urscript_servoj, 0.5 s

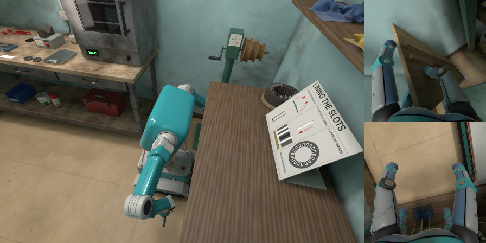R joints -26 91 -26 127 52 -46 17, 103 -470 358, -25 1 -97, 86 45 -22, 126, tips 0 -73 123, 72 0 123, 0 72 123, -72 0 123. L joints 48 32 4 76 14 -57 100, 731 446 508, 76 16 -63, 14 -99 -9, 3, tips 0 5 122, 75 0 122, 0 -12 123, -88 0 115. Torso joints 94. Base. Camera 271 -837 1605, -11 70 -71, 98 19 3
servoj([-0.4565, 1.5943, -0.4518, 2.2225, 0.9079, -0.7961, 0.3050]) # right
rq_move(0) # right
set_thumb([0.000, -0.073, 0.123]) # right
set_index([0.072, 0.000, 0.123]) # right
set_middle([0.000, 0.072, 0.123]) # right
set_ring([-0.072, 0.000, 0.123]) # right
servoj([0.8355, 0.5553, 0.0745, 1.3330, 0.2474, -1.0029, 1.7494]) # left
rq_move(248) # left
set_thumb([0.000, 0.005, 0.122]) # left
set_index([0.075, 0.000, 0.122]) # left
set_middle([0.000, -0.012, 0.123]) # left
set_ring([-0.088, 0.000, 0.115]) # left
set_torso([0.094])
set_base([0.000, 0.000, 0.0000])

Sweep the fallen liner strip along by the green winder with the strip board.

servoj([-0.4559, 1.5922, -0.4532, 2.2206, 0.9075, -0.7957, 0.3031]) # right
servoj([0.7942, 0.5329, 0.0765, 1.4207, 0.1797, -1.0472, 1.8190]) # left
rq_move(255) # left
set_thumb([0.000, -0.018, 0.104]) # left
set_middle([0.000, 0.023, 0.092]) # left
set_ring([-0.084, 0.000, 0.118]) # left
set_base([0.000, 0.000, 0.0001])
